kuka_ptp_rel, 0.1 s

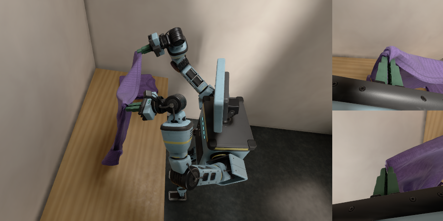R joints 124 30 -45 79 61 -101 -62, 524 -240 787, 86 14 -49, -48 -9 -87, 3. L joints 131 22 -59 76 66 -95 40, 530 130 781, 85 -15 -50, -17 -98 0, 4. Torso joints 513. Base. Camera 465 612 1436, -11 -60 -80, -99 -2 16

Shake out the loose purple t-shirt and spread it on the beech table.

R: PTP_REL {A1 0.95, A2 3.50, A3 -1.91, A4 5.80, A5 3.89, A6 -0.16, A7 4.11}
R: GRIP(0.0)
L: PTP_REL {A1 -0.18, A2 1.87, A3 0.83, A4 5.94, A5 1.10, A6 -2.11, A7 3.65}
L: GRIP(0.0)
